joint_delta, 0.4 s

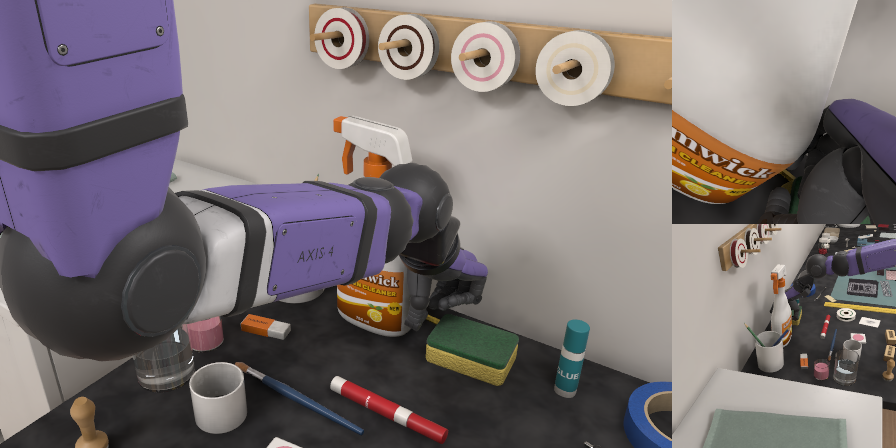R joints 1 -8 89 -4 -45 4, 411 23 31, -2 6 -100, 100 -2 -3, 6, tips 17 28 103, 18 62 104, 6 36 86, -8 31 78, -18 32 70. Torso joints 498. Camera -167 -256 491, 72 52 -46, 58 -81 -1

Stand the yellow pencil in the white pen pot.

R492517478515515497494t502514495i503488493m500498497r500499497l501499496
